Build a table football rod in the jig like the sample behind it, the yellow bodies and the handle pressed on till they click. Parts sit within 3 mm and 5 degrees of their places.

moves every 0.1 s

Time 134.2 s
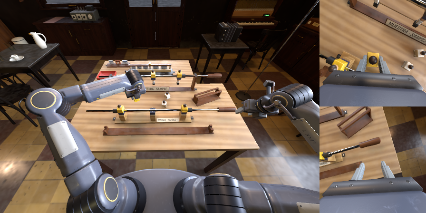C550 R605614338507591542599500483049e630586244 L463631381485590540594500535033e408571313 E500550

L546483468500519499500
L546484468500518499500
L544488470499517500500
L538504474499516500500
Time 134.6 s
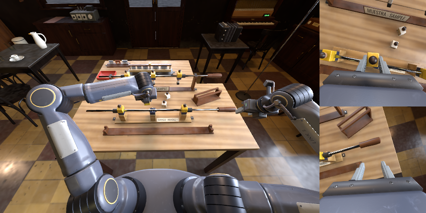C550 R605614338507591542599500483049e630586245 L483626368495591542600501510033e412566313 E500550

L529518479500512499500e507509511
L515522488500507499500
L505516495
L500509498
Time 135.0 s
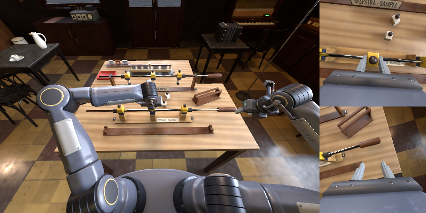C550 R605614338507591542599500483049e630586244 L489634364500591542600500501033e414570317 E500550

hold
hold
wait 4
L499500501
L500502501501500500500
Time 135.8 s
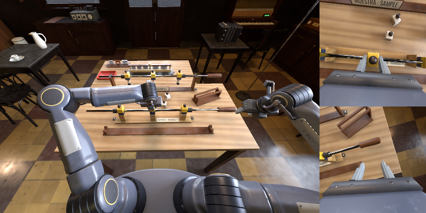C550 R605614338507591542599500483049e630586245 L489635365500591542600500501033e414570317 E500550

L500506500
L500507499
L499505499
L500503499500500500500
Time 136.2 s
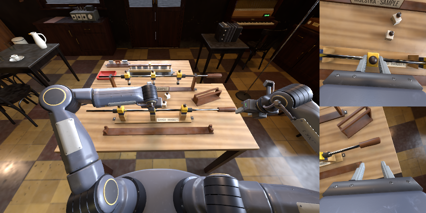C550 R605614338507591542599500483049e630586245 L489637365499590543600500501033e415571318 E500550

hold
hold
L499506499
L499512499
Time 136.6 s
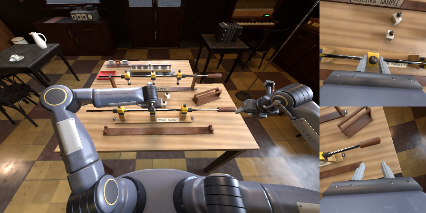C550 R605614338507591542599500483049e630586245 L489638365499590543600500501033e415571319 E500550

L499516499
L499521499
L499521499
L499519499
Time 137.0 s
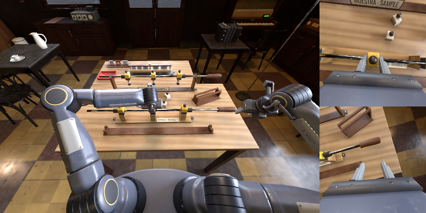C550 R605615338507590542599500483049e630586246 L489639365499589545600500501033e415571319 E500550

L499513499
L499506499e499506503
L499500499e499504502
L499495499
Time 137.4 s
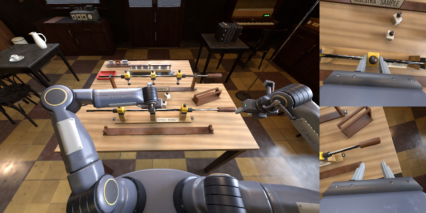C550 R605615338507591542599500483049e630586245 L489638365499590543600500501033e415572318 E500550

hold
L499495498
hold
hold
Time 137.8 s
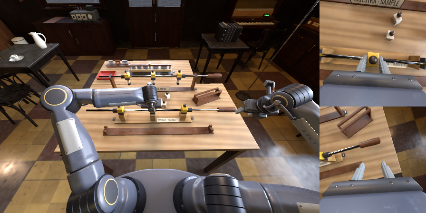C550 R605614337507591542599500483049e630586244 L489638365499590543600500501033e415572318 E500550

L500496498
hold
hold
hold
L499500498
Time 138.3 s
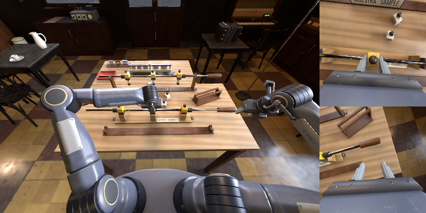C550 R605615337507591542599500483049e630586244 L489638365499590543600501501033e415572318 E500550

L499502498500500499515
L499502498
L499501498499500500500
hold
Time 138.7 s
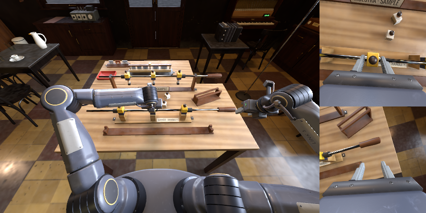C550 R605615338507591542599500483049e630586244 L489639365499590543600500501048e415572319 E500550

hold
hold
hold
hold
L499485496
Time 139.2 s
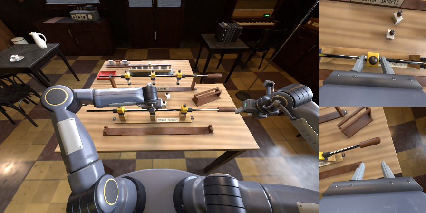C550 R605615338507591542599500483049e630586244 L489638364499591542600500501048e415572319 E500550

L498469494
L493455492e494481483
R499499499 L487450493e490481480
L479449493e486480475
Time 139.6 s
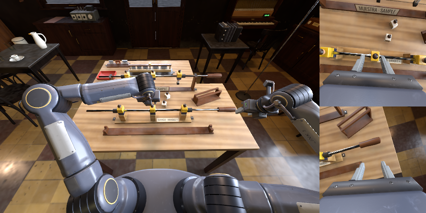C550 R605615338507591542599500483049e630586245 L485619362499591543600500501048e412565312 E500550

L473454492e482482472
L462464490e475486466
L453475488e469490460
L447486486e466495456
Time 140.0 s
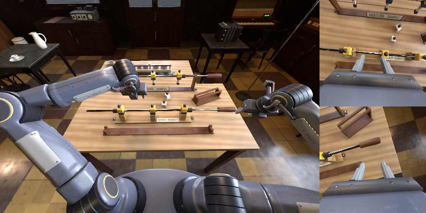C550 R605615338507591542599500483049e630586245 L469606358499591543600500501048e402558298 E500550

L445492486e466500455
L445495486e468504456
L446498486e470509458
L446505486e470516462
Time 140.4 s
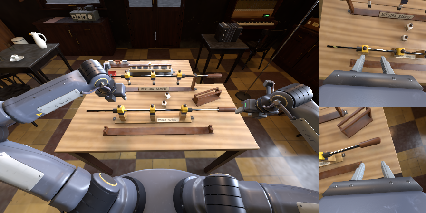C550 R605614338507591542599500483049e630586245 L446604352500590543600500501048e388560279 E500550

L450514487
L461519490
L472519492
L487512495
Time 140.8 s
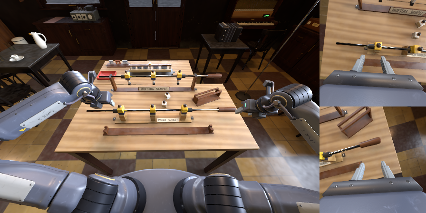C550 R605615338507591542599500483049e630586245 L431612348499591542600500501048e379568268 E500550

hold
hold
hold
hold
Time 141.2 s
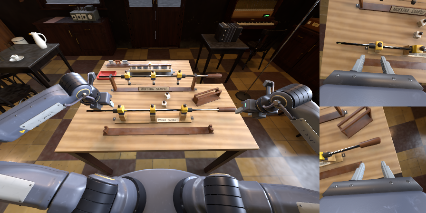C550 R605615338507591542599500483049e630586245 L431612348499591542600500501048e378569267 E500550

hold
hold
hold
hold
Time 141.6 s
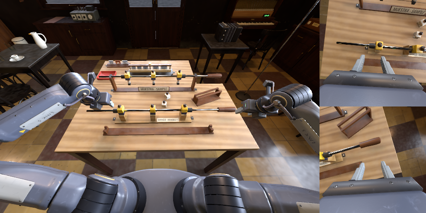C550 R605615338507591542599500483049e630586245 L431612348499591542600500501048e378569267 E500550

hold
hold
hold
hold
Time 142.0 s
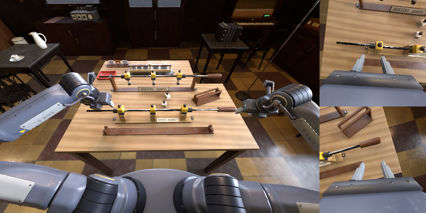C550 R605615338507591542599500483049e630586245 L431612348499591542600500501048e378569267 E500550

done
